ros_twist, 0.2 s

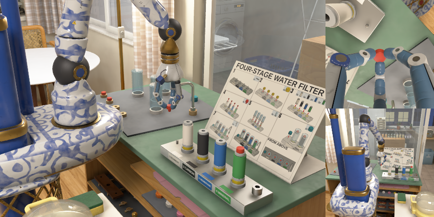R 351 -116 170, 0 2 -100, -12 99 2, 16, tips 0 -16 146, 14 8 146, -13 8 146. Base. Camera -338 -1121 659, 51 77 -38, 83 -55 -1

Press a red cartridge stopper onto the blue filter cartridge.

twist: {linear: {x: 0.002, y: -0.227, z: 0.047}, angular: {x: 0.02, y: 0.02, z: -0.55}}
gripper: {position: 0.002}
thumb: {thumb_x: 0.000, thumb_y: 0.000, thumb_z: 0.000}
index: {index_x: 0.000, index_y: 0.000, index_z: 0.000}
middle: {middle_x: 0.000, middle_y: 0.000, middle_z: 0.000}
cmd_vel: {linear: {x: 0.000, y: 0.000}, angular: {z: 0.00}}
